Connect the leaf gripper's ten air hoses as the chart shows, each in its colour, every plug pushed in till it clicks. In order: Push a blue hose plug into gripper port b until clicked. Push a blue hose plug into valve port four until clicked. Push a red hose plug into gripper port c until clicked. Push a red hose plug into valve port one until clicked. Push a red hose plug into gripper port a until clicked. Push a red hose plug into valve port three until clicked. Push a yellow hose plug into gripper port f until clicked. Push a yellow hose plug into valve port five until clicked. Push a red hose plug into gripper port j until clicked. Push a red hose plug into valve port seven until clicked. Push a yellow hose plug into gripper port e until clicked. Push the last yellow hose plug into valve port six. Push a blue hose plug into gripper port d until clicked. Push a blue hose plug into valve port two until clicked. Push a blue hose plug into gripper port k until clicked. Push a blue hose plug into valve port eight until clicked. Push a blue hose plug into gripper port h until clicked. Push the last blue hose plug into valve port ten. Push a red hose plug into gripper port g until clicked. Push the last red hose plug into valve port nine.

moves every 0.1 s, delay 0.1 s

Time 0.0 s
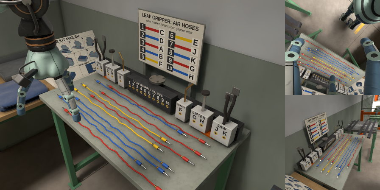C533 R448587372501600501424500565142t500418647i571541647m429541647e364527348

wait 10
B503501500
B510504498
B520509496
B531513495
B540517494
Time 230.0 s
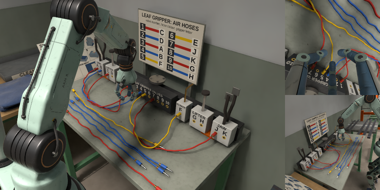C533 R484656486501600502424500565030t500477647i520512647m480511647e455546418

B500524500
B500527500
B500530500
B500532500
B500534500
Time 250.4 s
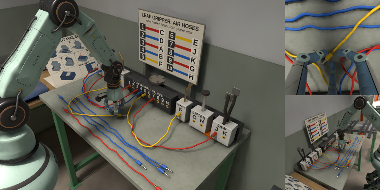C533 R468684492499600500482500598030t500477647i520511647m480511647e432551455

R502510501t500504500i496498500m504498500
R500510500t500506498i493496497m507496497
R500507500499500500500t500502501i499499501m502499501
R500503502494500500500t500499501i498499501m503499501
R500502503489500499500t500498501m497501502
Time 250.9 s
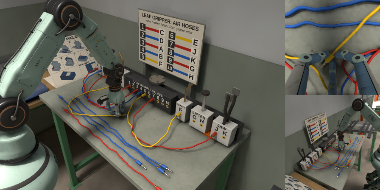C533 R469688493500600498481502598017t500483646i514509645m487508646e434555458

R500502502491500499500i497498501
R500503500496500500500i497498501m496502501
Ri497498501
R500503499i497498501
Rt500505498i497498498m503498499
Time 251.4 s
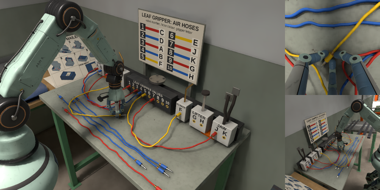C533 R469688493501599488481512597016t500480647i510506646m486508646e434557461

Rt500513494i488493492m514492493
Rt500520490i480488485m522487486
Rt500521488i479486483m521487485
Rt500521489i481486485m515488489
Rt500519491i484487488m511490492
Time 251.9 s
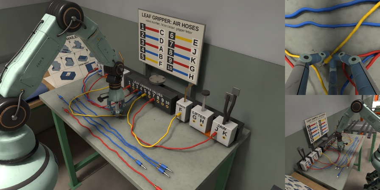C533 R469689493501599488481512597006t500483646i506506644m494505643e434557461

Rt500515493i489489492m506492495
Rt500517491i487487489m509490493
Rt500519490i484486487m511489491
Rt500521488i482484484m514487489
R500498500m513487489
R500486500501500498500i483484485
R500471500503500497500t500518491i483488487m515490490
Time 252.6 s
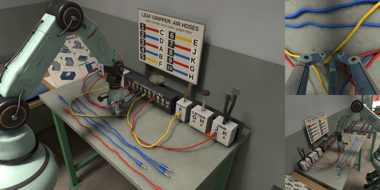C533 R469688493501599488481512597006t500483646i505505644m493505643e434557461

R499456499505498496500t500515493i487490491m511493493
R500447498506494495500
R500443496505490494500t500516492i486489489m512491491
R499443492503488494500t500518491i483488487m514490490
R497445486502486495500t500520489i481486484m516489487
